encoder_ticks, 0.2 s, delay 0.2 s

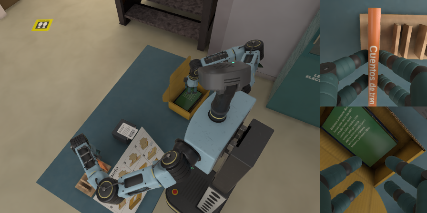R joints 52 85 -74 133 68 -73 -84, 352 -300 981, 11 0 -99, -70 71 -7, 28, tips 19 -22 131, 19 22 131, -19 22 131, -19 -21 131. L joints 55 55 -63 75 72 -81 -62, 521 384 936, 1 0 -100, -19 98 0, 5, tips 18 10 130, 19 -11 131, -19 -11 130, -19 10 130. Torso joints 816. Base. Camera -70 459 2121, 36 -40 -84, -78 -62 -4
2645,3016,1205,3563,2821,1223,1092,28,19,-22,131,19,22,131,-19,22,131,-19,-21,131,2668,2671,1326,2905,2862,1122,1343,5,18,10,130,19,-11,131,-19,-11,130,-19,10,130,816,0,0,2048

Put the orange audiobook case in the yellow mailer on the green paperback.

2645,3016,1205,3563,2820,1223,1091,28,19,-22,130,19,22,131,-19,22,131,-19,-22,131,2783,2659,1358,2887,2882,986,1326,0,18,-3,124,19,10,120,-19,10,120,-19,-10,120,816,0,0,2048
